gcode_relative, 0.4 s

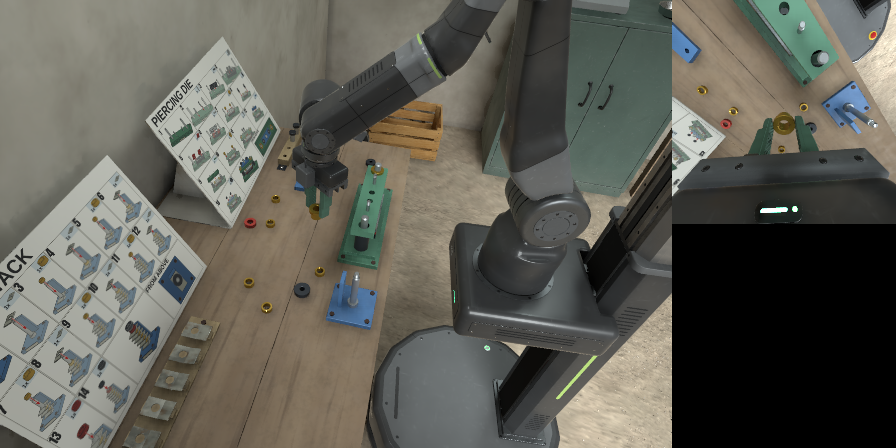R 476 -16 148, 1 0 -100, -76 65 -1, 31. Base. Camera 381 665 775, 6 -71 -70, -99 -14 6

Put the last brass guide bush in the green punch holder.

G91 G1 X-75.1 Y-18.4 Z25.2 A0.0 B0.0 C0.0 S21.7
